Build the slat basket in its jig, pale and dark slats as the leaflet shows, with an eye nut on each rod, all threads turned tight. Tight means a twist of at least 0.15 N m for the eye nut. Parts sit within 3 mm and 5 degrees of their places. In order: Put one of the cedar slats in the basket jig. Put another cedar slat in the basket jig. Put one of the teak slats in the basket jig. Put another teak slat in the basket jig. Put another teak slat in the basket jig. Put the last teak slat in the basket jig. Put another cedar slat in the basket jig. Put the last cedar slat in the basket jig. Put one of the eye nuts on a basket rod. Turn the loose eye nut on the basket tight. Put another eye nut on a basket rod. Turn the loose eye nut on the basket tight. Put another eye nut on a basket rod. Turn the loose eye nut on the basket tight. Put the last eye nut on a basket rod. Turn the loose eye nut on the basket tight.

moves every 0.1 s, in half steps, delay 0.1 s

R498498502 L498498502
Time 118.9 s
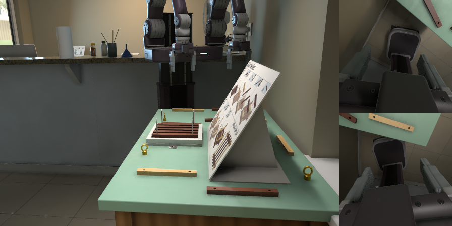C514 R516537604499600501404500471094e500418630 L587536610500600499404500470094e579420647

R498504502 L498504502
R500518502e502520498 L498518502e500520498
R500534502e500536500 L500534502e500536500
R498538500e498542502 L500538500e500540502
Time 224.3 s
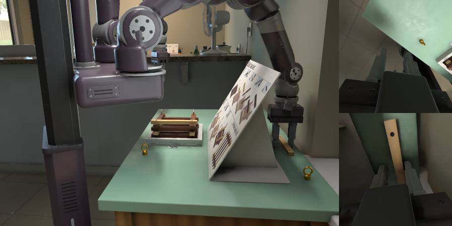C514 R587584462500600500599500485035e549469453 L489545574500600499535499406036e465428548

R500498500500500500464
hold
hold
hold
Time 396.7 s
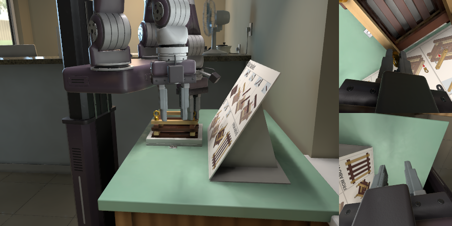C514 R500545409500600500401500485035e477429440 L517563475500600500582500557014e504446508

L498498502
hold
hold
L500498502500492500500
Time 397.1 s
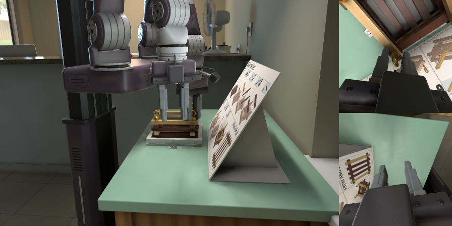C514 R500545409500600500401500485035e477429440 L517563475500600500582500557028e504446508

L500498502500452500500
L498498502500412498500
L499500504500396498500
L499500504500392500500
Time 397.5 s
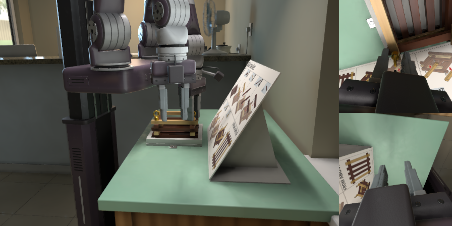C514 R500545409500600500401500485035e477429440 L517563475500600500548500588028e504446508

L498498502500392500500
L498498500500392500500
L498498502500392500500
L500498502500392500500
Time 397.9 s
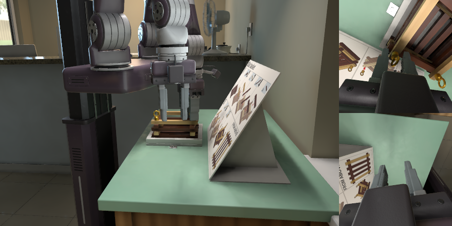C514 R500545409500600500401500485035e477429440 L517563475500600500468500595028e504446508

L500498502500392500500
L498498502500392500500
L498498502500392498500
L498500502500392498500
